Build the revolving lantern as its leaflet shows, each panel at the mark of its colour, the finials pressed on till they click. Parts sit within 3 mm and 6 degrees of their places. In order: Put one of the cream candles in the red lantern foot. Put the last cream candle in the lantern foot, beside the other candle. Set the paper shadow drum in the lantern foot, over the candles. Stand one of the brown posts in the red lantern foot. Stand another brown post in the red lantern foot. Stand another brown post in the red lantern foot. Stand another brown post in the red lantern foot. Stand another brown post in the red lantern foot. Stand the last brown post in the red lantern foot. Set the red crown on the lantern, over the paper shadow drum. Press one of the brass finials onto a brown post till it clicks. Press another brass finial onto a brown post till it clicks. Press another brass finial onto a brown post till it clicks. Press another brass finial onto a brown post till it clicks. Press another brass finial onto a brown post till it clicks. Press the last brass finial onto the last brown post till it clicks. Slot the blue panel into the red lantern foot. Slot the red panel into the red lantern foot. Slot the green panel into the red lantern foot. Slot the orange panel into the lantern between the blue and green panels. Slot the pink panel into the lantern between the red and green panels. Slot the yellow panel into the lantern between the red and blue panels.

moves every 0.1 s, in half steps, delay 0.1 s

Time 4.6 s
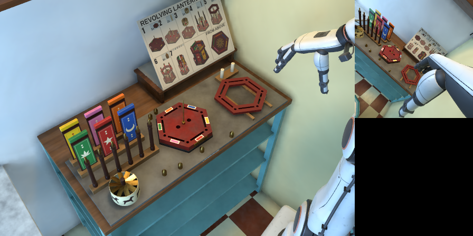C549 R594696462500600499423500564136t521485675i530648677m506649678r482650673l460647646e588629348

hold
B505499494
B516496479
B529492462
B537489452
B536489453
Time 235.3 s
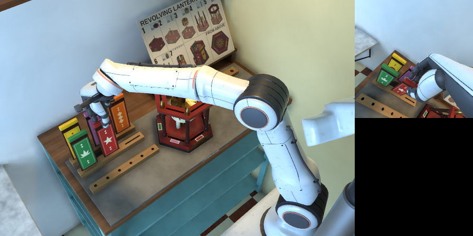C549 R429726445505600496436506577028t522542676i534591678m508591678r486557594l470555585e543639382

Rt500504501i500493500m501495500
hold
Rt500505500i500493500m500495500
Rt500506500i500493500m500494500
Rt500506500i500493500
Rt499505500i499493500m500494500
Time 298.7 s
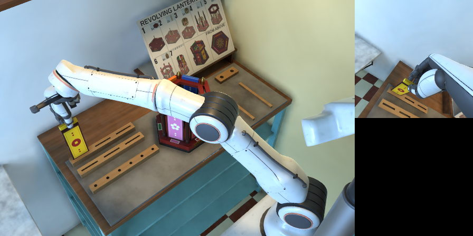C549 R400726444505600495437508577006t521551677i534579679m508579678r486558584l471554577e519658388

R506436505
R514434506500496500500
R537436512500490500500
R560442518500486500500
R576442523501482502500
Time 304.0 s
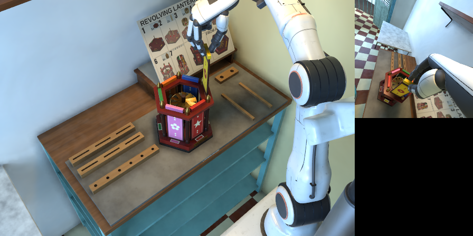C549 R518679480497600498401497483006t521552677i534579679m508580678r486558584l471554577e573634393

R501564498
R501572498
R502576499
R502578499
R504578499
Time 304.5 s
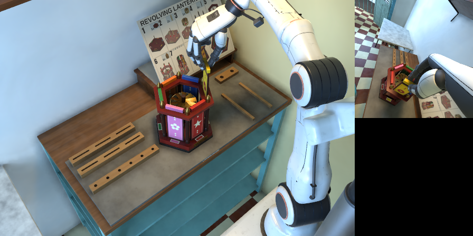C549 R518696480498600498401497483006t521552677i534579679m508580678r486558584l471554577e574634392

R504574499
R501558498
R501542498
R501528498
R502522499500500500500
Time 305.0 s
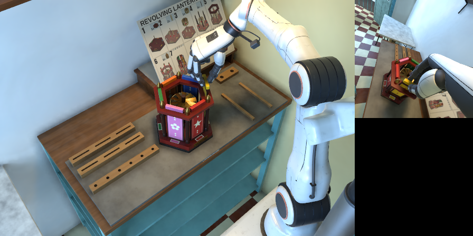C549 R519714480498600497401497483006t521552677i534579679m508580678r486558584l471554577e573634393

R502518499
R501516498
R501508498
hold
hold
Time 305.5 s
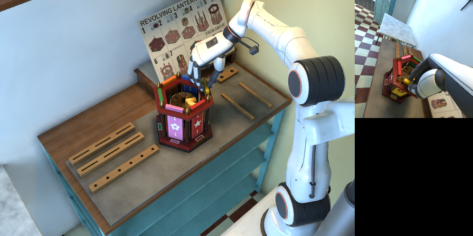C549 R519719480498600497401497483006t521552677i534579679m508580678r486558584l471554577e573635394

R501506498
R501516498
R501520498
R500516500
R500508500
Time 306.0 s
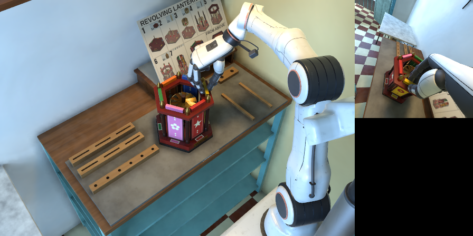C549 R519723480498600497401497483006t521552677i534579679m508580678r486558584l471554577e573635394

hold
hold
R501496498t502518494i498491497m500493497l500499501
Rt501506498i499497499m500498499
Rt500499500i500501500m500501500l500501500
Rt500499500i500501500m500501500l501501500
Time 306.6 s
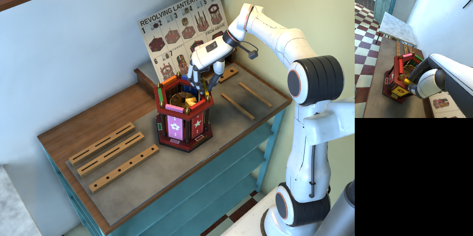C549 R519723480498600497401497483008t521551677i534580679m509580678r486558583l470553578e573635395

Rt500499500i500502500m500502500
Rt500498500i500502500m500502500l501500500
Rt500495500i500508500m500505500r500500502l501500501
Rt500492500i500510499m500508500r500499503l501500502
Rt500495500i500507499l501500503
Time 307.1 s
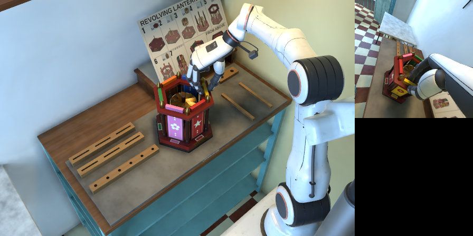C549 R519723480498600497401497483018t521546677i534586679m509585678r486558584l470554578e573635395

Rr500500503
R502494499r500500503l500500502
R502478499r500500503l500500502
R501460498r500500503
R501454498r500500503l501501502
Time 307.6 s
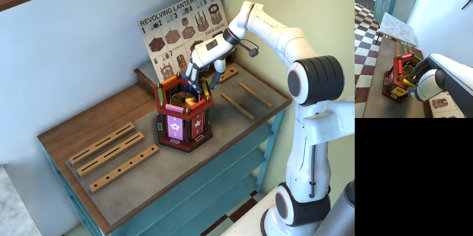C549 R519720480497600498401497483027t521542677i534590678m509590678r486557589l470554582e573635394

R501460498r500500503
R499478498r500500503l500501501
R499492498l500501501
Rl500501501
hold
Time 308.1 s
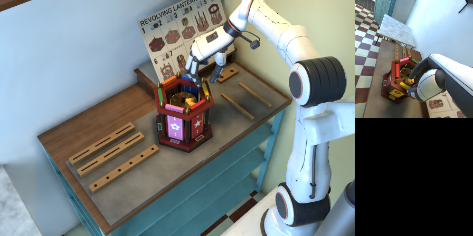C549 R519713480498600498401497483027t521542677i534590678m509590678r486557593l470555584e573634393

R503498497t501498500i500502500m500502500
R505486494500510500500t501492500i500508500m500508500
R508474491502520499500t500487500i500513500m500513500
R509462487502526499500t500484500i500516500m500516500
R510460484502530499500t500483500i500517500m500517500
R512458484501532498500t500482500i500517500m500517500
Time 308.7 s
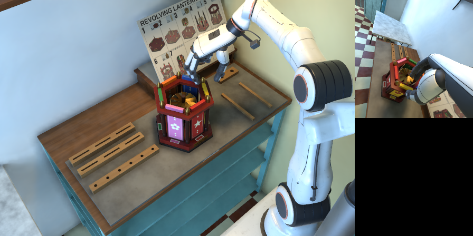C549 R520709479498600498400498496053t521530677i534604678m509604678r486557594l470555585e575632387

R512458484501532498500t500482500i500517500m500517500
R511458486501532498500t500487500i500512500m500512500
R509460487503532497500
R507466489503524497500
R505474490502518499500
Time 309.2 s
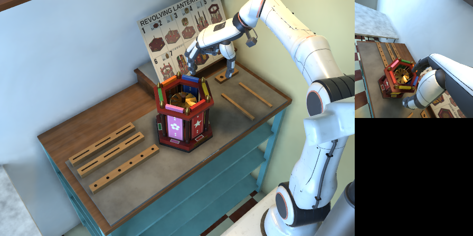C549 R523698476500600500404500527099t521506677i534626678m509626678r486557594l470555585e578630371

R505486494500510500500
hold
hold
hold
R500500500
hold
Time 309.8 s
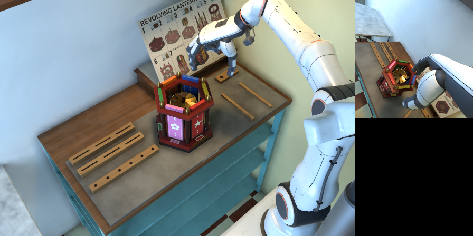C549 R523695474500600500406500535100t521506677i534627678m509627678r486557594l470555585e579629367

hold
hold
hold
hold
hold
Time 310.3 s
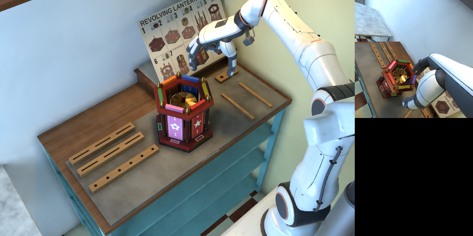C549 R523695474500600500406500535100t521506677i534627678m509627678r486557594l470555585e579629367

hold
hold
hold
hold
hold
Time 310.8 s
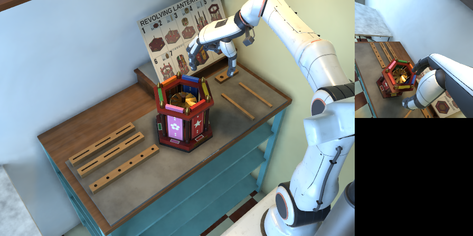C549 R523695474500600500406500535100t521506677i534627678m509627678r486557594l470555585e579629367

done
